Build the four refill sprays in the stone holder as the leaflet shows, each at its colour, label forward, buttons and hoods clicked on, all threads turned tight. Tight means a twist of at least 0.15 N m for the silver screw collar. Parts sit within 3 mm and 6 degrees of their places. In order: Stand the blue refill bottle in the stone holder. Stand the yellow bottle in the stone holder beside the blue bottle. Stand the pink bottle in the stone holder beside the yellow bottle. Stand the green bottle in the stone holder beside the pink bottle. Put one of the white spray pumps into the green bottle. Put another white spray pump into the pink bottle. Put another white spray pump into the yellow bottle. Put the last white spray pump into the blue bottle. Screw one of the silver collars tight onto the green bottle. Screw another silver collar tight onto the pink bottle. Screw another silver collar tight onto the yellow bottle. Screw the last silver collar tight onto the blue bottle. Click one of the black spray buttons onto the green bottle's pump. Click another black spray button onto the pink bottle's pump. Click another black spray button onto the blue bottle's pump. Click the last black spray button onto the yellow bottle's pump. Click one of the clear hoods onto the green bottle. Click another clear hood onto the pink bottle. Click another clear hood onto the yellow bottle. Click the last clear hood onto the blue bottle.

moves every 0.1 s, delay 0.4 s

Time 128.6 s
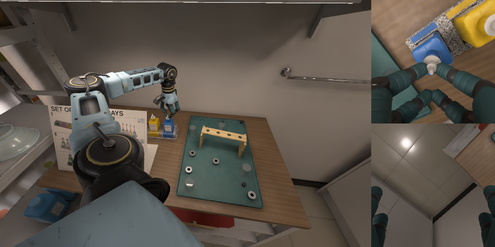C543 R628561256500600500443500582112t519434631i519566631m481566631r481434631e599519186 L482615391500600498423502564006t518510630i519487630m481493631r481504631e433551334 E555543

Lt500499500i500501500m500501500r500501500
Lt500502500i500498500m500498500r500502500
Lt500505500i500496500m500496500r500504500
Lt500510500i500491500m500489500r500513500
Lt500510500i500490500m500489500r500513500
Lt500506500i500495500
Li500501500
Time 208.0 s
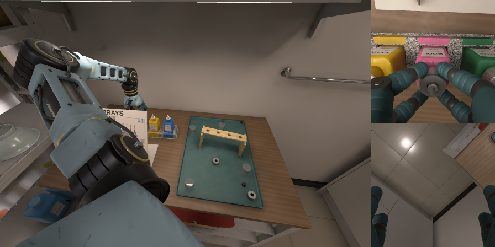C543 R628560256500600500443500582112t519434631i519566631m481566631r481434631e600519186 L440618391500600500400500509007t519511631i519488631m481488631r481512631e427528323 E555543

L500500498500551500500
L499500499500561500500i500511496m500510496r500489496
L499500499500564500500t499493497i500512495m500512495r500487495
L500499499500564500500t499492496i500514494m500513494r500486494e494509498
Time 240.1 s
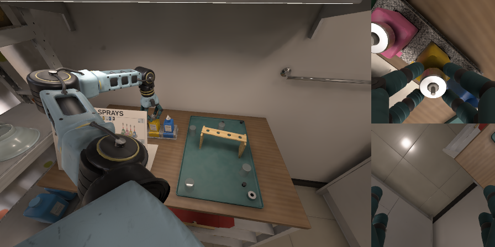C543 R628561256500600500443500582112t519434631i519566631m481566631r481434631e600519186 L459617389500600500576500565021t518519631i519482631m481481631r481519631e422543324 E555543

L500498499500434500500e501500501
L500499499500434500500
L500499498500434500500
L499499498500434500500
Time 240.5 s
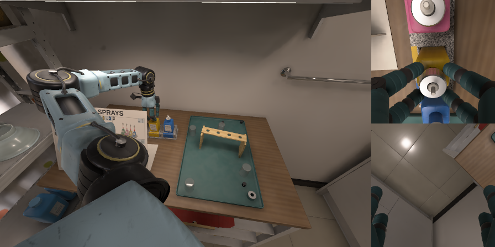C543 R628560256500600500443500582112t519434631i519566631m481566631r481434631e600519186 L459617389500600500507500600021t518519631i519482631m481481631r481519631e422543324 E555543

L499499498500434500500e500500500
L499499499500435500500
L500499499500447500500
L500499499500467500500
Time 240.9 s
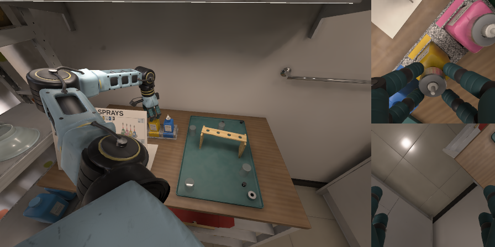C543 R628561256500600500443500582112t519434631i519566631m481566631r481434631e600519186 L459617389500600500434500575021t518519631i519482631m481481631r481519631e423542324 E555543

hold
hold
hold
hold
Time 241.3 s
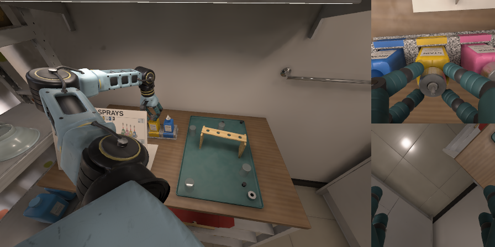C543 R628561256500600500443500582112t519434631i519566631m481566631r481434631e600519186 L459617389500600500400500510021t518519631i519482631m481481631r481519631e423542324 E555543

Lt500495500i500505500m500505500r500495500
hold
Lt500495500i500505500m500505500r500495500
Lt500495500i500505500m500505500r500495500
Lt500495500i500506500m500505500r500495500
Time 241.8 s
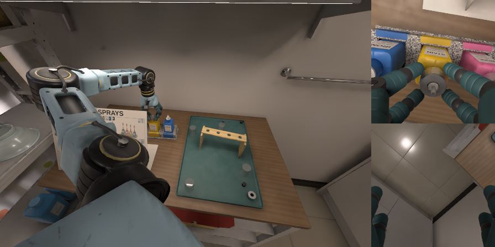C543 R628561256500600500443500582112t519434631i519566631m481566631r481434631e600519186 L459617389500600500400500497021t518519631i519482631m481481631r481519631e423542324 E555543

Lt500499500i500501500m500503500r500495500
Lt500497498i500505498m500505498r500495498
Lt500493497i500511495m500511495r500490495
Lt500490496i500515493m500515493r500486493
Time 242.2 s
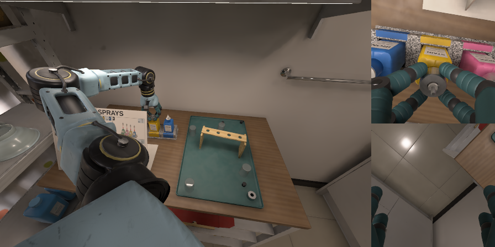C543 R628561256500600500443500582112t519434631i519566631m481566631r481434631e600519186 L459617389500600500400500497011t518514631i519486631m481486631r481514631e423542324 E555543

Lt500493497i500512495m500511495r500490495
L500499498500503500500
L500499498500522500500
L499500498500543500500
L499500499500558500500r500490496e500505501
L499500499500563500500t500493497i500512494m500511495r500488495
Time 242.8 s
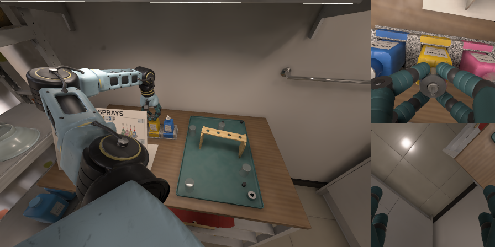C543 R628561256500600500443500582112t519434631i519566631m481566631r481434631e600519186 L459617389500600500400500497005t519511631i519489631m481489631r481511630e423542324 E555543

L500500499500565500500i500514494m500513494r500487494
L500499498500565500500t500491497i500515493m500514494r500485494
L500499498500566500500r500485493
L500499498500566500500
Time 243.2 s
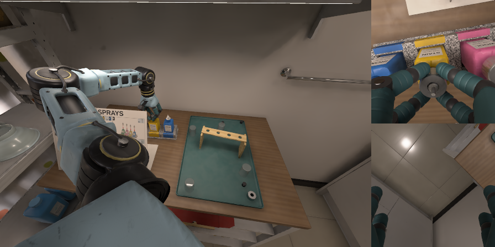C543 R628561256500600500443500582112t519434631i519566631m481566631r481434631e599519186 L459617389500600500411500545005t519511630i519489631m481489630r481511630e422543324 E555543

L500499499501566499500e499505500
L500499499501565499500
L500500499500565500500
L500500498500566500500
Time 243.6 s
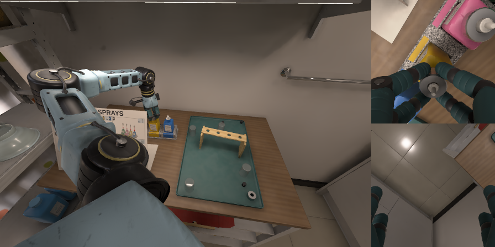C543 R628561256500600500443500582112t519434631i519566631m481566631r481434631e600519186 L459618389500600499459501591004t519510630i519489630m481490630r481511630e423543324 E555543

L500499498500566500500
L500499499501566500500
L499499499501565500500
L499499499500565500500e500505501
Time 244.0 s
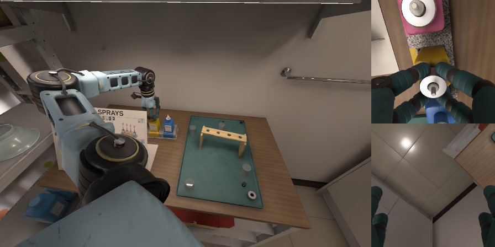C543 R628561256500600500443500582112t519434631i519566631m481566631r481434631e600519186 L459618389500600500536500593004t519510630i519489630m481490630r481510630e422544324 E555543

L499499498500566500500
L500500499500566499500
L500500498500566499500
L500499499500565500500
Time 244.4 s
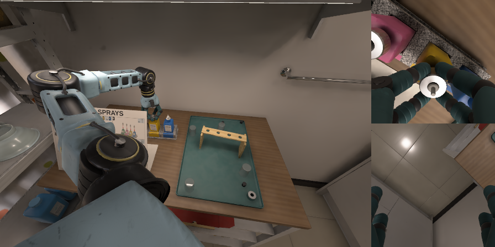C543 R628561256500600500443500582112t519434631i519566631m481566631r481434631e600519186 L459618389500600500592500540004t519510630i519489630m481490630r481510630e422543324 E555543

L500499499500565500500
L500499499500566500500
L500500498500566500500e500505501
L499500498500566500500
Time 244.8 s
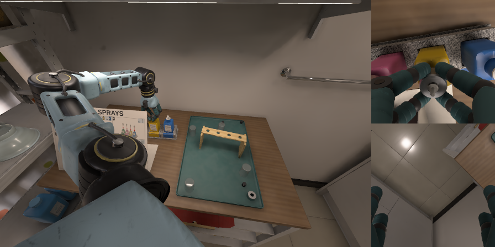C543 R628561256500600500443500582112t519434631i519566631m481566631r481434631e600519186 L459618389500600500593500464004t519510630i519489630m481490630r481510630e422545324 E555543

L500499499500565499500
L500499499500562499500
L500499499500544500500
Lt498493496i501515493m501513494r501486493
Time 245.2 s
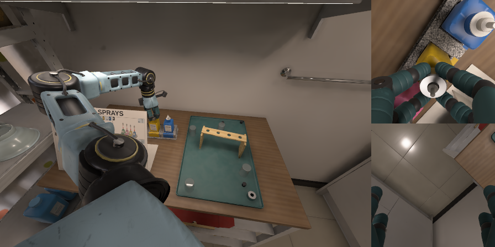C543 R628561256500600500443500582112t519434631i519566631m481566631r481434631e600519186 L459618389500600500540500408004t519510630i519489630m481490630r481510630e422545324 E555543

L500499498500508500500i501515493m501513494r501486493
Lt499496498i501510496m501508497r501490496
Li501510495m501508496r501491496
Li501510496m501508496r501491496
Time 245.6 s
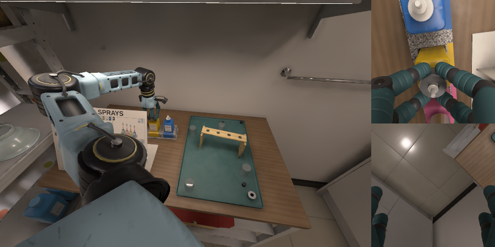C543 R628561256500600500443500582112t519434631i519566631m481566631r481434631e600519186 L459618389500600500467500406004t519510630i519489630m481490630r481510630e422545324 E555543

Lt500497499i501505498m501505498r501495498
Lt500499500i500501500m500501500r500499500
Lt500502500i500498500m500498500r500502500
Lt500504500i500496500m500496500r500504500
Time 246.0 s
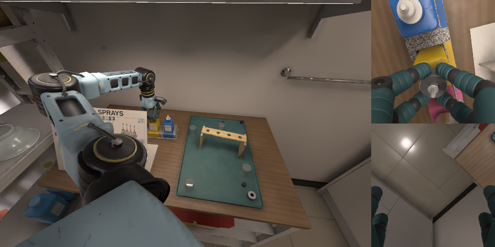C543 R628561256500600500443500582112t519434631i519566631m481566631r481434631e600519186 L459618389500600500464500407005t519511630i519489630m481490630r481511630e422545324 E555543

Lt500506500i500494500m500494500r500506500
Lt499507500i500493500m500493500r500506500
Li500494500m500493500
Lt500502500i500497500m500497500
L499499499500488500500i500499500
L499499499500467500500i500501500
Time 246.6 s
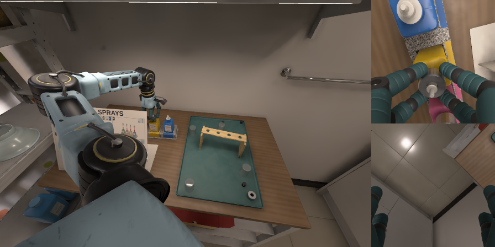C543 R628561256500600500443500582112t519434631i519566631m481566631r481434631e600519186 L459618389500600499464500407015t519516631i519485631m481485631r481515631e422545324 E555543

L500499499500449500500
L500499499500439500500e501500501
L500499499500436501500
L500499499500435501500
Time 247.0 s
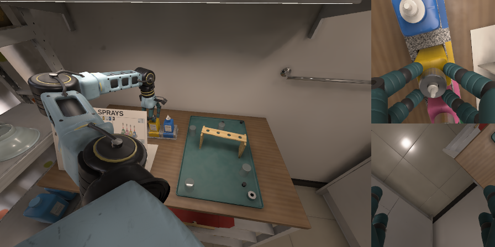C543 R628561256500600500443500582112t519434631i519566631m481566631r481434631e600519186 L459618389500600499471499404022t519519631i519481631m481481631r481519631e422545324 E555543

L500499498500434500500e500500500
L499499498501434500500
L499498499501434500500
L499499499500435501500
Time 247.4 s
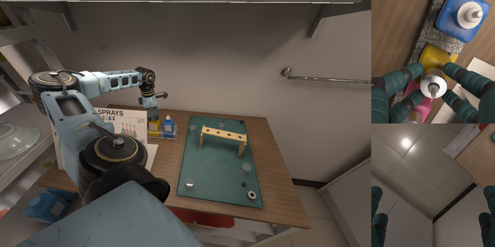C543 R628560256500600500443500582112t519434631i519566631m481566631r481434631e599519186 L459618389500600499549499413021t519519631i519482631m481481631r481519631e422544324 E555543

L500499499500435500500e500502500
L500499499500435500500
L500499499500434500500
L499499498500434500500
